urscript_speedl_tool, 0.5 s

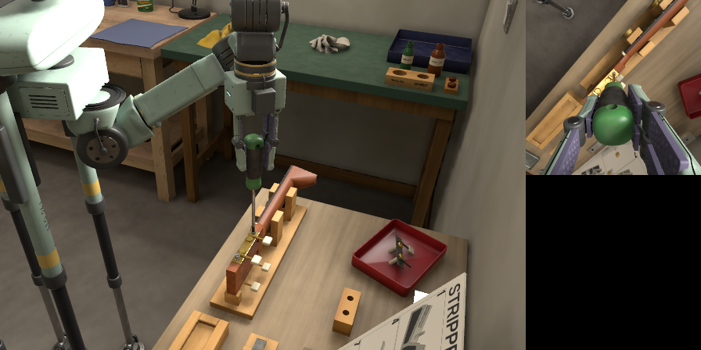R -4 419 664, 0 100 -3, 93 1 37, 31. Base. Camera 689, 1 57 82, 100 -3 0

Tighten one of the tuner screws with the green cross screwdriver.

speedl(in_tool([-0.001, -0.001, -0.018, 0.00, -0.01, -0.63]), a=5)
rq_move(208)
set_base([0.000, 0.000, 0.000])
